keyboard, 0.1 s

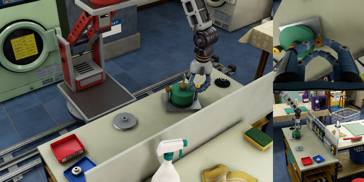R 280 813 1074, 0 100 0, 99 0 -11, 20, tips 18 -18 146, 18 18 146, -18 7 143, -18 -5 143. Base. Camera 911, 0 61 79, 100 0 0

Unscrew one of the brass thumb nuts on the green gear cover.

> d3 q11 x15 index 0 -1 1
